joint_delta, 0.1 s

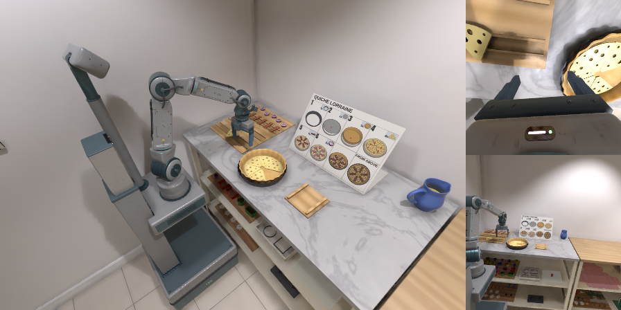R joints -23 11 -41 111 5 65 -30, 447 -99 85, -9 -2 -100, 18 -98 0, 99. Torso joints 376. Base. Camera -109 -882 820, 40 64 -65, 80 -60 -10

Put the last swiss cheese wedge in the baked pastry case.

R455506525493518488608500 B500500500
